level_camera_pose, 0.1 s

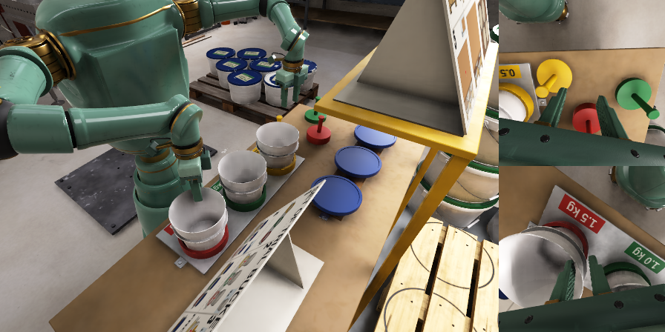R -150 500 444, 1 99 -13, -15 13 98, 22. L 129 486 865, 0 100 1, 78 0 62, 46. Base. Camera 1432, -3 68 73, 100 4 0
R463625361501599487485513598022 L532621466500600501578500562046 B500500500

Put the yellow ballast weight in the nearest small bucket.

hold
